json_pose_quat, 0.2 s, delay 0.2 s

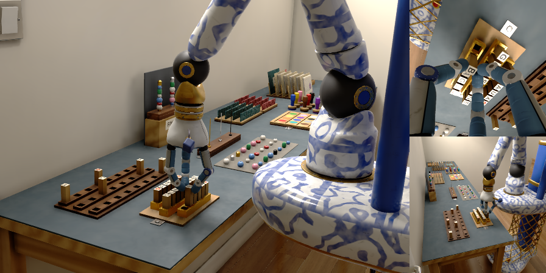R 347 159 69, 2 1 -100, 100 0 2, 10, tips 0 -24 147, 7 4 146, -7 4 147. Base. Camera -155 1070 482, 43 -86 -28, -89 -46 4
{"arm": {"position": [0.347, 0.159, 0.069], "rotation": [0.003, 0.706, 0.708, 0.011], "gripper": 0.010, "thumb": [0.000, -0.024, 0.147], "index": [0.007, 0.004, 0.146], "middle": [-0.007, 0.004, 0.147]}, "base": [0.000, 0.000, 0.000]}

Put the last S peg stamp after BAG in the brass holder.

{"arm": {"position": [0.347, 0.160, 0.059], "rotation": [0.008, 0.706, 0.708, 0.016], "gripper": 0.000, "thumb": [0.000, -0.022, 0.146], "index": [0.004, 0.002, 0.145], "middle": [-0.005, 0.003, 0.146]}}
